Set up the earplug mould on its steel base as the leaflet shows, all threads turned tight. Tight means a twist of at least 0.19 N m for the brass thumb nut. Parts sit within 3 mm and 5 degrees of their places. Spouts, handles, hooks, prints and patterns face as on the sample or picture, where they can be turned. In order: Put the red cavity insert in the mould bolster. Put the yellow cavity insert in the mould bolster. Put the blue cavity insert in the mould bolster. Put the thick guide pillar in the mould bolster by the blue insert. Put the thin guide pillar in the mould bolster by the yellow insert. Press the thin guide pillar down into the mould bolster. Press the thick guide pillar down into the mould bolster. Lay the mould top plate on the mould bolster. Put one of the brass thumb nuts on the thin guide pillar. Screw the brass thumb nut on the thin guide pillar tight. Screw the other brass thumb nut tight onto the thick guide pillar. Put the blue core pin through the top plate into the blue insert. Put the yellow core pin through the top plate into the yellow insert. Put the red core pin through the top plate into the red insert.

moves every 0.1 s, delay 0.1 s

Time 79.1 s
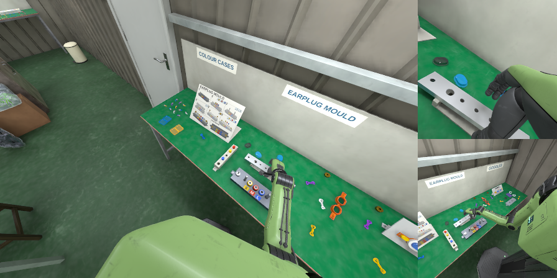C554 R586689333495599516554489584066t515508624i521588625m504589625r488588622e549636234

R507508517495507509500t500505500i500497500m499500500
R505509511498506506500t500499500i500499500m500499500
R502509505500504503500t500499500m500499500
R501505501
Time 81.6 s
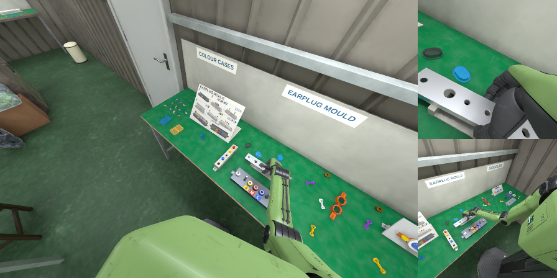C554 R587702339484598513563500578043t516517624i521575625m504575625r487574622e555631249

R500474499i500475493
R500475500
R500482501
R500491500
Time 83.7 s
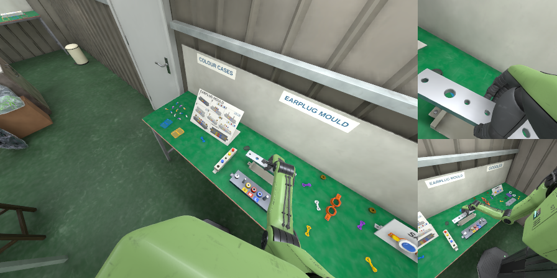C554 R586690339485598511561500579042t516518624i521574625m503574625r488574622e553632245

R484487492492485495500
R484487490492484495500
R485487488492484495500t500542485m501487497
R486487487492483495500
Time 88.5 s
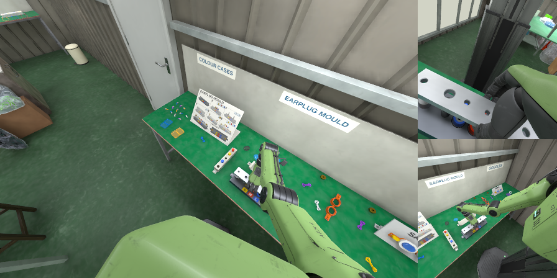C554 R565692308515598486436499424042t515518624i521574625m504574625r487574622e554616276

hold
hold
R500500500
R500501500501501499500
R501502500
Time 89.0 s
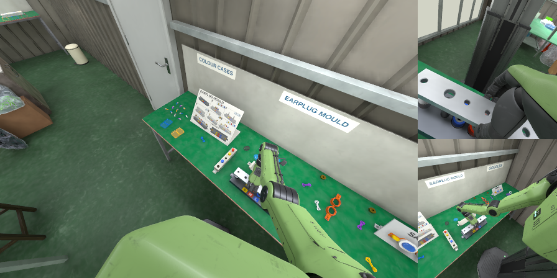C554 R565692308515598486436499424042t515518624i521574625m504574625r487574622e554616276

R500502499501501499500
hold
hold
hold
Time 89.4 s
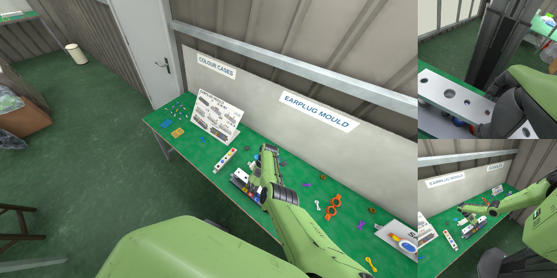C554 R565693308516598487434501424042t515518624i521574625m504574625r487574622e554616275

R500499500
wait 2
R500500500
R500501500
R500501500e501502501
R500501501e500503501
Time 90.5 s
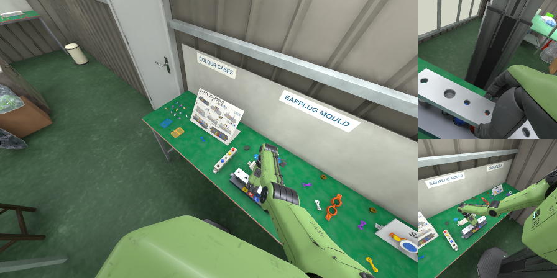C554 R566694308516598487434501424042t515518624i521574625m504574625r487574622e554616275

R499503500e500505500
R500504500e500506500
R500504500e500506501
R500504500e500505501
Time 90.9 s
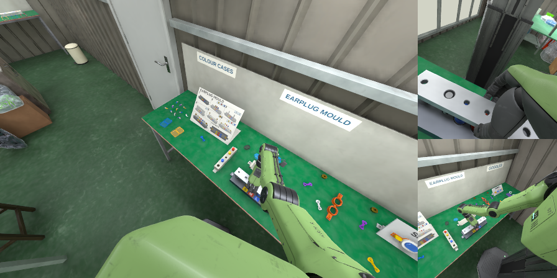C554 R566694308516598487435501424042t515517624i521574625m504574625r487574622e554616275

R500503500e500505501
R499504500e500506500
R499504500e500506501
R499504500e500506500
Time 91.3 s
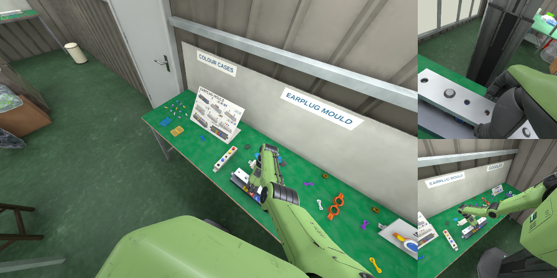C554 R566694308516598487434501424042t515517624i521574625m504574625r487574622e554616275

R500504500e500506500
R500504500e500506501
R500503500e500506501
R500503500e500506500
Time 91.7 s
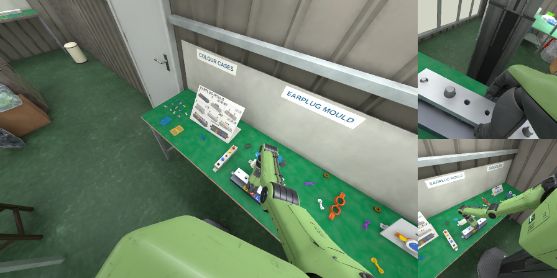C554 R566694308516598487435501424042t515517624i521574625m505574625r487574622e554616275

R499503500t502542485m500487496r502493499e500505500
R499503500e500504501
R499502501e500504501
R500502500e500505501
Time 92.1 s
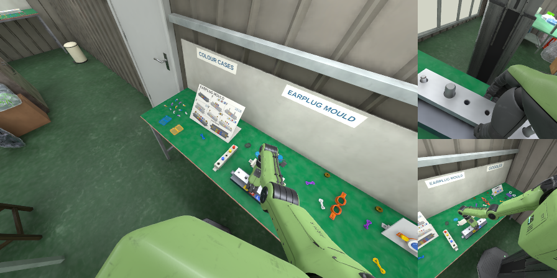C554 R565694308516598487434501424042t515517624i521574625m504574625r488574622e554616275

R500501500e500504500
R500501500e500503501
R500501500e500502501
Re500503500
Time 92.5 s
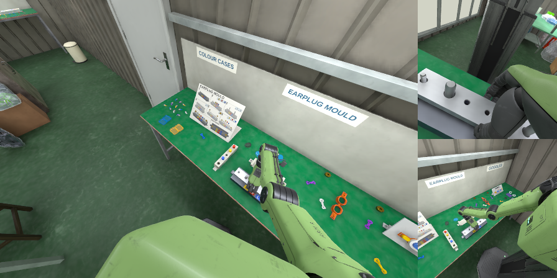C554 R566693308516598487434501424042t515517624i521574625m504574625r488574622e554616275

R500501500
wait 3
R500502499t500524494i499486497m500493498r500496499
Rt500502500i500499500m500499500r500499500
R500501500t500499500i500501500m500501500r500502500
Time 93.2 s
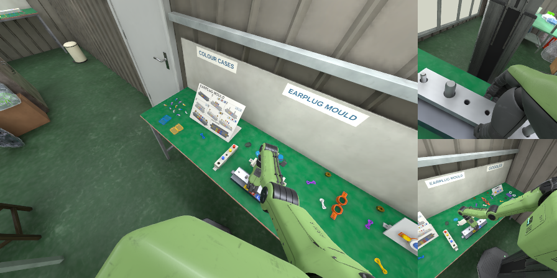C554 R566693308516598487435501424042t515517624i521574625m504574625r488574622e554616275

R500500500t500498500i500503500m500503500r500503500
R500499500t500498500i500504500m500504500r500505500
Rt500494499i500507500m500507500r500507500
R500498500t500493499i500508500m500507500r500507500
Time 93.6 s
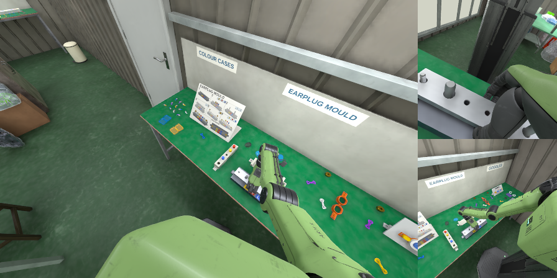C554 R565693308516598487434501424049t515514624i521577625m504577625r488577622e554617274

R500498500t500496500i500504500
R500494500t500500501m500502500
R501490501499502499500
R506485503495505497500
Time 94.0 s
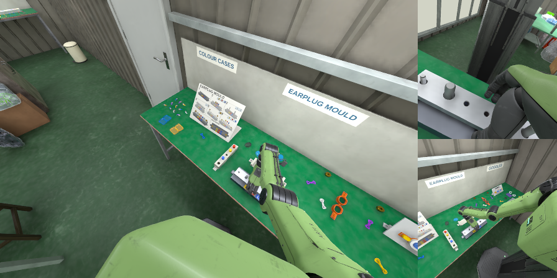C554 R566691308516598487434501425060t515508624i521583625m504584625r488584622e553618273

R512482505492509493500t500501500
R521483506494515488500r499500500
R527487505499519483500
R529488503502521481500
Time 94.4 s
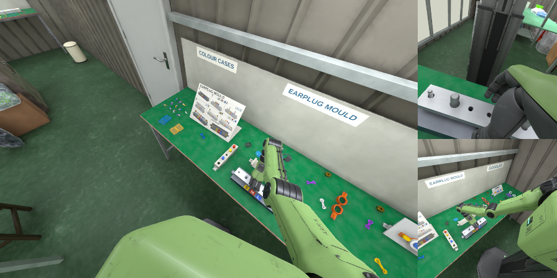C554 R573684310526593475423505437059t515510625i521583625m504584625r488584622e558613277

R529488501503522481500
R527489499503522482500
R525490498504523482500
R523491496505523482500
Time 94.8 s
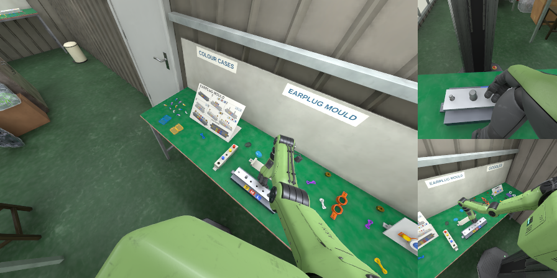C554 R584679310540586469412528462059t515510625i521583625m504584625r487584622e561615274

R523493493505523483500
R521494492506523483500
R519494491508523484500
R517495490509522484500
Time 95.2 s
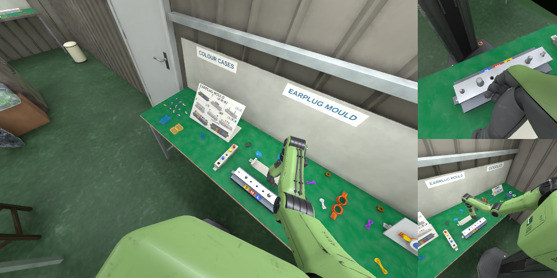C554 R594676308549577460415552496059t515510625i521583625m504584625r487584622e564620267

R517496490510522485500
R515497489511522485500
R515498489512522486500
R514499489514522486500
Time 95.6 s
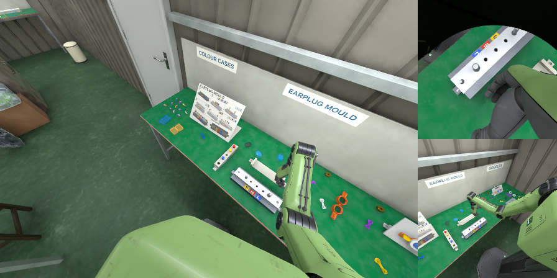C554 R601674303552572454434568531059t515510625i521583625m504584625r487584622e565626256

R513499489515522487500
R512499488515521488500
R513499487516520489500
R513499487518520489500
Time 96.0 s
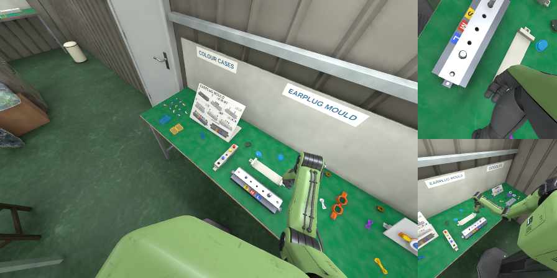C554 R606673299551572453463568564059t515510625i521583625m504584625r487584622e566630243

R514499487519520490500
R514498486519520491500
R514498485520519492500
R514497484522518493500
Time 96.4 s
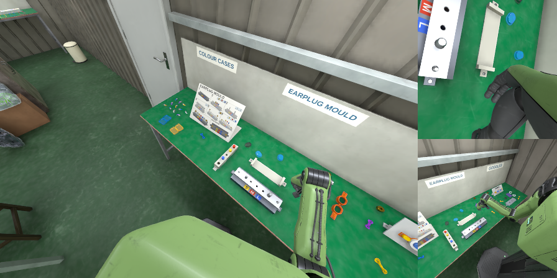C554 R612673293548577459495550587059t515510625i521583625m504584625r487584622e568633226

R515497483522518495500
R516495482523517497500
R517494483524515498500
R517493483524514500500
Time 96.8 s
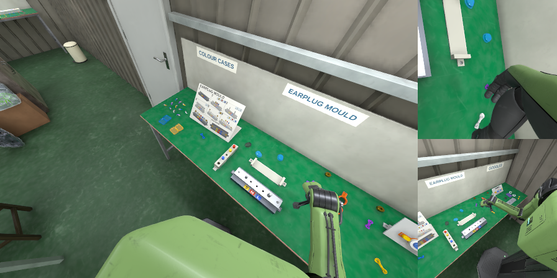C554 R619671287545585473522518596059t515510625i521583625m504584625r487584622e573630207

R517493484522512503500
R517492485521510505500
R518491486520509507500
R518490488518508509500
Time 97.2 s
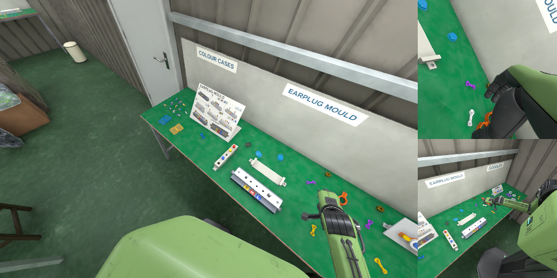C554 R626669281539592496539488591059t515510625i521583625m504584625r487584622e583619189

R518490489516507510500
R516490491514506511500
R513491493512504511500
R509493496508503509500
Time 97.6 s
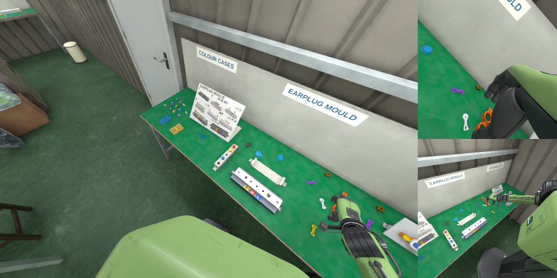C554 R632664277526595515551473582059t515510625i521583625m504584625r487584622e596602179

R505495498505502506500
hold
hold
R500500500500500500500
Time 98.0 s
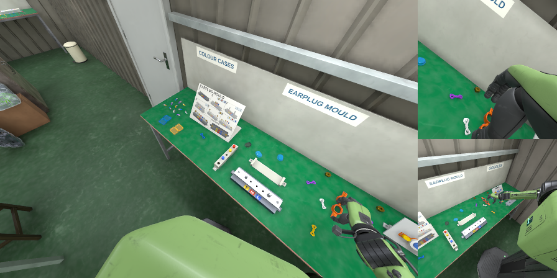C554 R635662276517596523556472578059t515510625i521583625m504584625r487584622e602594178

hold
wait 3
Ri500502501
Rt500495500i501507501m500504500r500494498
Rt500487500i501513501m501511501r501476489
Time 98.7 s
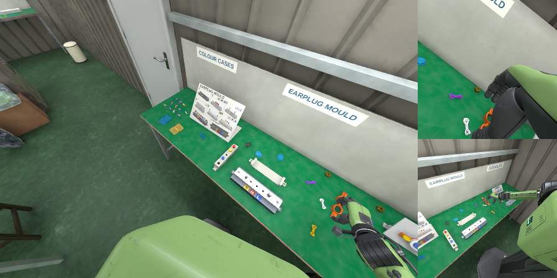C554 R635662276517596523556472578060t515510625i521585626m504584625r487584622e602594178

Rt500481499i502518499m502518501r502459467
Rt500483498i502512499m502518500r503465453
Ri501508498r502484461
Rr501497478
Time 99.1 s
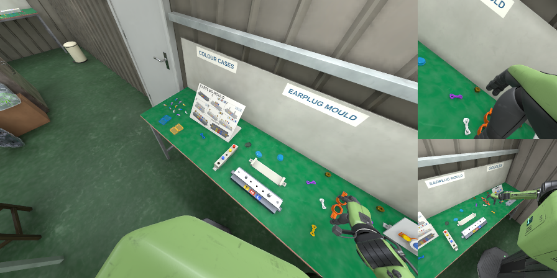C554 R635662276517596523556472578096t515490624i523603625m506604626r490540580e602594178

Ri500502499r500500492
hold
B504500502
B516500507
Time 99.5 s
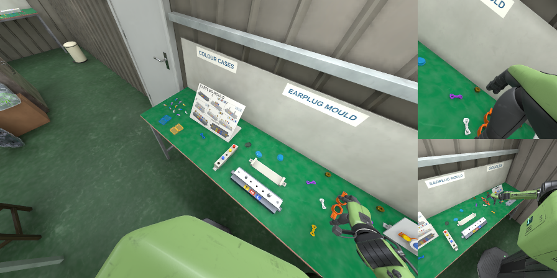C554 R635662276517596523556471578096t515488623i523603625m506606626r490540567e602594178

B532500515
B544501520
B548501522
B543501518
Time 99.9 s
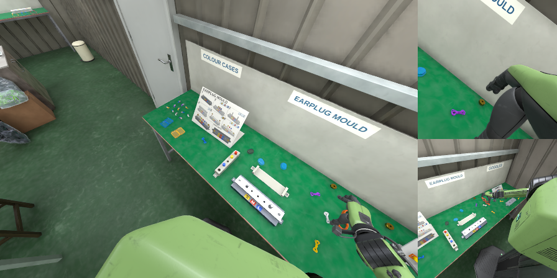C554 R635662276517596523556471578096t515488623i523602626m506606626r490540567e600594175

B530500512
B513500505
hold
hold
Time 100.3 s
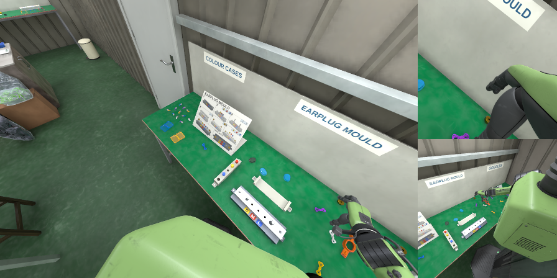C554 R635662275517596522556472578096t515488623i523602626m506606626r490540567e602594177

hold
hold
hold
hold
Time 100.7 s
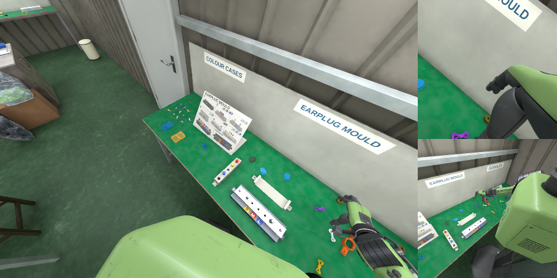C554 R635662275517596523556472578096t515488623i523602626m506606626r490540567e602594178

hold
hold
hold
Rt500513502i501494500m500492500
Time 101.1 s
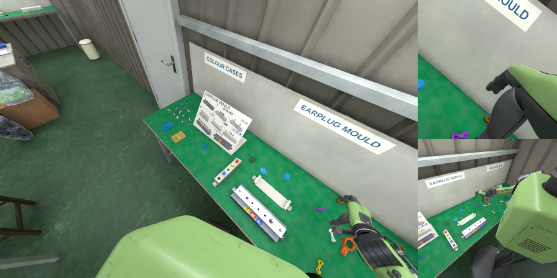C554 R635662276517596523556471578096t515488623i523602626m506606626r490540567e602594178

Rt500517502i501490500m500488500
Rt500515501m500489500
Rt500510499i500491499m500489499
Rt500510500i500489500m500489500
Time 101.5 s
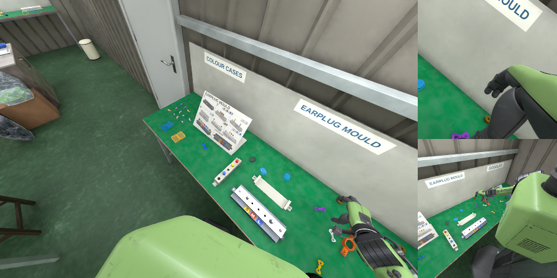C554 R635662276517596523556472578074t515504625i524592626m506594626r490540567e602594178

Rt500513500i500488500m500488500
Rt500511500i500488500m500488500
Rt500499500i499500500m500499500r500500499
Rt500509498i499495499m500495499r500501498
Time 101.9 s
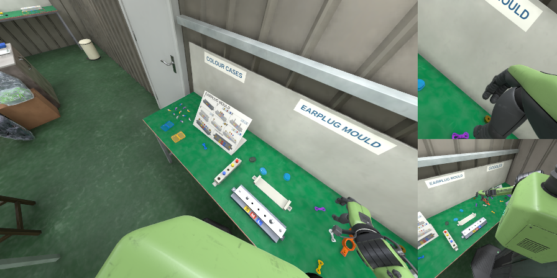C554 R635662276517596523556472578046t515518625i524577626m506579625r490540567e602594178

Rt500501500i500496500m500496500r500500499
Rt500503500
Rt500504500i500498500m500498500
Rt501520495i499491498m500491497r500501498
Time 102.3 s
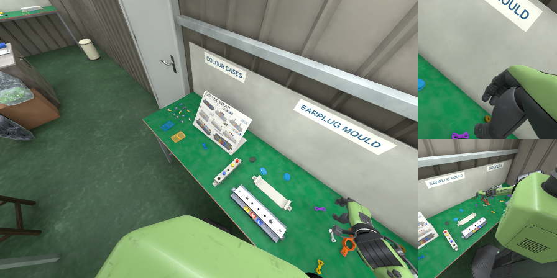C554 R635662276517596523556472578040t515520624i524574625m506576625r490540566e602594178

Rt500499500i500501500m500498500r500500501
R500500501500502500500i501503501r500500501
R501500502500507501500i501505501
R502499502499511501500
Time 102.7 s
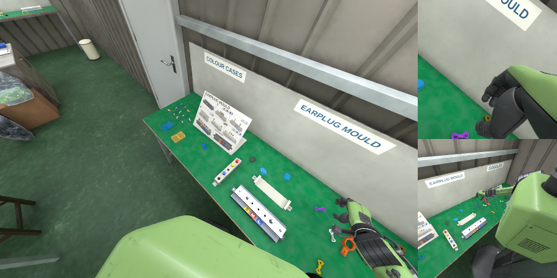C554 R635662276517596522558472577036t515522624i524574626m506573625r490540566e602595178

R503499502499512501500m500501500
R504500502499513502500
R505499503499516503500
R507499504499517503500
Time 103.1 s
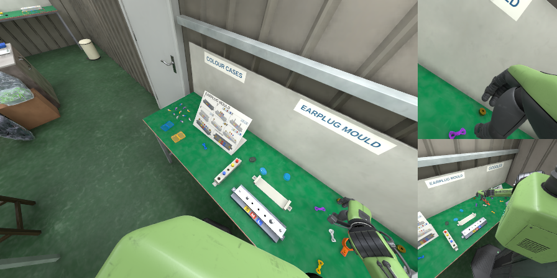C554 R637662277519597517574475562040t515520624i524574625m506574625r490540566e597603182

R509499504500517503500
R516499506502517503500
R525498510504517503500
R534498513506516502500
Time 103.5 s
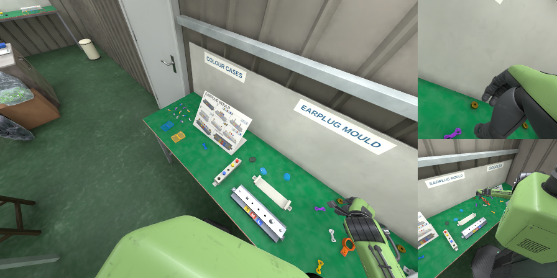C554 R644662279518597515589478540040t515520624i524574625m506574625r490540566e595611190

R541498515508515502500
R540497514508515502500
R533497512506516503500
R525497509504516504500
